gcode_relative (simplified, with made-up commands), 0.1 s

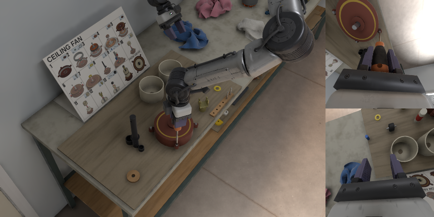R 210 4 179, -33 58 -75, 87 50 0, 50. L 364 463 204, -1 0 -100, -2 100 0, 33. Base. Camera 615 1105 1105, -19 -60 -78, -96 30 0

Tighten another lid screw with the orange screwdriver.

T2 G91 G1 X0.0 Y0.0 Z0.0 A0.0 B0.1 C-10.8 S0.2
